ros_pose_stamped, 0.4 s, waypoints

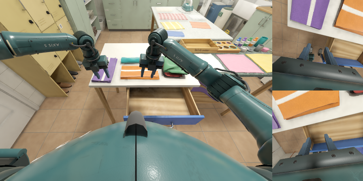R 520 -63 949, 7 11 -99, -1 -99 -11, 46. L 525 188 939, 8 -10 -99, 3 -99 10, 46. Base. Head 0 52. Camera 105 0 1334, 62 0 -78, 0 -100 0
right_pose: {position: {x: 0.5203, y: -0.0626, z: 0.9490}, orientation: {x: -0.998, y: 0.006, z: -0.033, w: 0.056}}
right_gripper: {position: 0.0458}
left_pose: {position: {x: 0.5245, y: 0.1877, z: 0.9386}, orientation: {x: 0.998, y: 0.016, z: 0.037, w: 0.052}}
left_gripper: {position: 0.0463}
base: {forward: 0.0000, left: 0.0000, turn_left: 0.000}
head: {pan: -0.001, tilt: 0.901}

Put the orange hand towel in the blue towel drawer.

right_pose: {position: {x: 0.5260, y: -0.0587, z: 0.9490}, orientation: {x: -0.998, y: -0.004, z: -0.033, w: 0.053}}
left_pose: {position: {x: 0.5261, y: 0.1858, z: 0.9383}, orientation: {x: 0.998, y: -0.002, z: 0.039, w: 0.051}}
base: {forward: 0.0001, left: 0.0000, turn_left: 0.000}
